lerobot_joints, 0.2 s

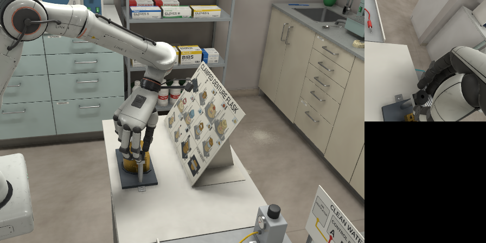R joints -9 25 95 -54 114 117, 522 -8 131, -1 2 -100, -80 -61 -1, 35, tips 21 39 176, 34 95 178, 8 95 178, -14 58 91, -30 56 82. Torso joints 522. Base. Camera 225 -909 824, 37 77 -52, 91 -40 6
{"j1.pos": -8.7, "j2.pos": 25.3, "j3.pos": 94.7, "j4.pos": -53.6, "j5.pos": 114.1, "j6.pos": 117.3, "grip.pos": 26, "thumb_x.pos": 20.9, "thumb_y.pos": 38.5, "thumb_z.pos": 176.3, "index_x.pos": 33.7, "index_y.pos": 94.7, "index_z.pos": 178.1, "middle_x.pos": 8.5, "middle_y.pos": 95.1, "middle_z.pos": 178.3, "ring_x.pos": -14.0, "ring_y.pos": 57.5, "ring_z.pos": 90.5, "little_x.pos": -30.3, "little_y.pos": 55.9, "little_z.pos": 82.1, "t1.pos": 522.1, "forward.pos": 0.0, "left.pos": 0.0, "turn_left.pos": 0.0}

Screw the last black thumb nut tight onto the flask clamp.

{"j1.pos": -13.4, "j2.pos": 19.1, "j3.pos": 104.0, "j4.pos": -58.6, "j5.pos": 101.4, "j6.pos": 108.6, "grip.pos": 26, "thumb_x.pos": 21.1, "thumb_y.pos": 38.3, "thumb_z.pos": 176.3, "index_x.pos": 33.7, "index_y.pos": 94.9, "index_z.pos": 178.0, "middle_x.pos": 8.4, "middle_y.pos": 95.1, "middle_z.pos": 178.2, "ring_x.pos": -14.0, "ring_y.pos": 57.5, "ring_z.pos": 93.5, "little_x.pos": -30.0, "little_y.pos": 56.2, "little_z.pos": 83.4, "t1.pos": 522.1, "forward.pos": 0.1, "left.pos": 0.1, "turn_left.pos": 0.0}
